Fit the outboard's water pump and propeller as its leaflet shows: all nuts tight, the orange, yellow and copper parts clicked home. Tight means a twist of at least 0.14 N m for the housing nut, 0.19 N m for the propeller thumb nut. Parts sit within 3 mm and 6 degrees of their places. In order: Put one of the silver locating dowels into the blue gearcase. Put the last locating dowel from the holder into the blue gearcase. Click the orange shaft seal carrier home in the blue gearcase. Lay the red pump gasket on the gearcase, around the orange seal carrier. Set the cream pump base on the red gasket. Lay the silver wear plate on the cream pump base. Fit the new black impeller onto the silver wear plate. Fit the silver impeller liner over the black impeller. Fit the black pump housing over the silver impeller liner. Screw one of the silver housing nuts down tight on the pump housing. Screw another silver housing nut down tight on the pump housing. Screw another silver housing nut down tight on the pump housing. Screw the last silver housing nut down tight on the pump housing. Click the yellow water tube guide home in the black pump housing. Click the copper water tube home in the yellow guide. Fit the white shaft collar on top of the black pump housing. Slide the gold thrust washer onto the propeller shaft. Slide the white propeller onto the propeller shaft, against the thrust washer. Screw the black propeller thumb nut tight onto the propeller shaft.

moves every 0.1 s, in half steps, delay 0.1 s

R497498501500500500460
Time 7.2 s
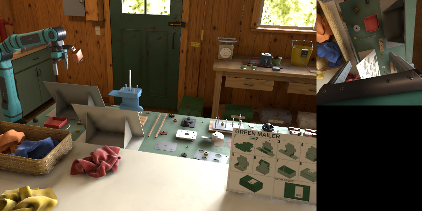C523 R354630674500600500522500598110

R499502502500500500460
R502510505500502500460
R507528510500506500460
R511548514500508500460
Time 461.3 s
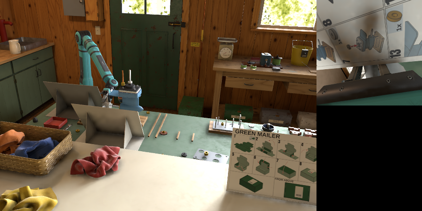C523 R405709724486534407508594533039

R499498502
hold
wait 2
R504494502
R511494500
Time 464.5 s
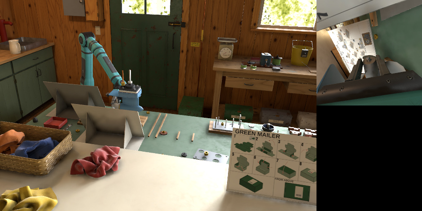C523 R424709720486534407507594533039

hold
hold
R502496501500500500511
hold
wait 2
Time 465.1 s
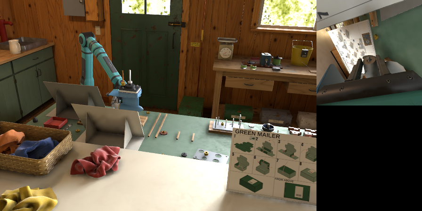C523 R424709720486534407507594533039

hold
hold
hold
hold
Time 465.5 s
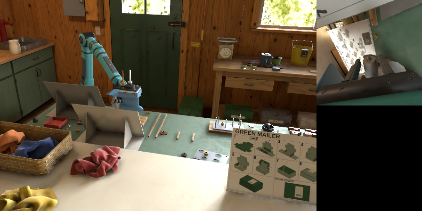C523 R424709720486534407507594533050

R497496507
R495494515
R492486532
R490478552
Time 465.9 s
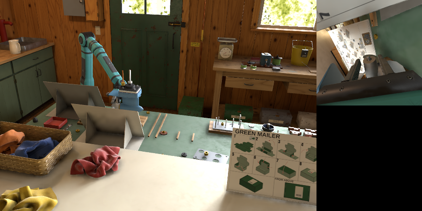C523 R424708722486534407507594533050

R475458561503498499500
R453436551504498500500
R433416536505496502500
R425408525505496504500
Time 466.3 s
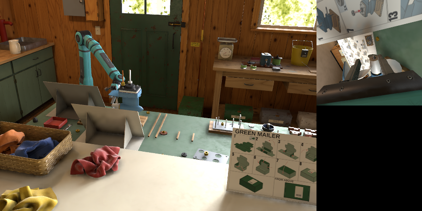C523 R416698731488536407506593535050

R422406518505492504500
R420404512502490505500
R419404505499490506500
R417406500499488508500
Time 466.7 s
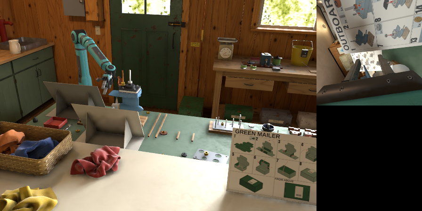C523 R402680734492537407501593537050

R414410492495488511500
R409410488492488514500
R409414483489488515500
R408416480488488517500
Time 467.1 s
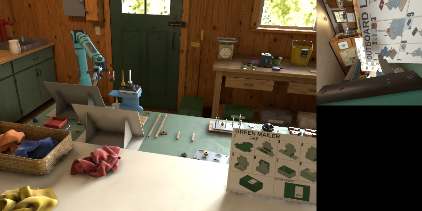C523 R385664731497533406490594533050

R405420477487490520500
R402422474486492522500
R400426473485492524500
R399430472485492528500
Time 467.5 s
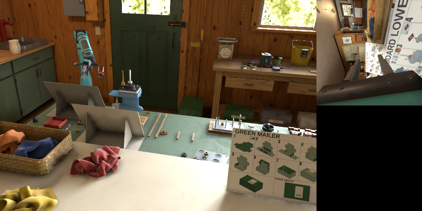C523 R367650726500525403475594524050

R398436469486492531500
R396438468487492534500
R393444465486492535500
R393444465487492538500
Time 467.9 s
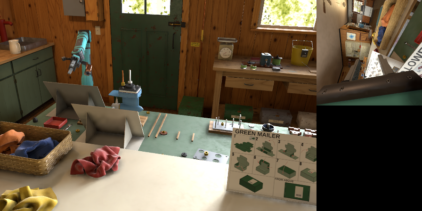C523 R347639720502517401454588514050

R396450464489490539500
R402454465489488539500
R407458467489488539500
R413466465489488539500
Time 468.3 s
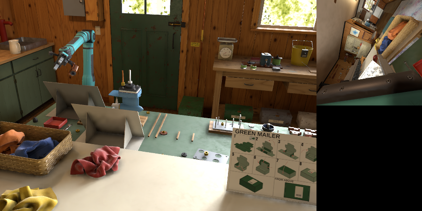C523 R329631713506511401433574504050

R416472467492486538500
R421480467494484539500
R426486469494484537500
R430492471494482537500
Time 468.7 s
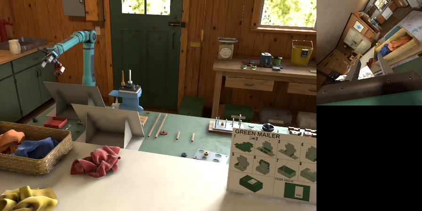C523 R314628707514509401416554493050

R434498472494480537500
R435504473494478537500
R439510475493478534500
R443516476494476532500
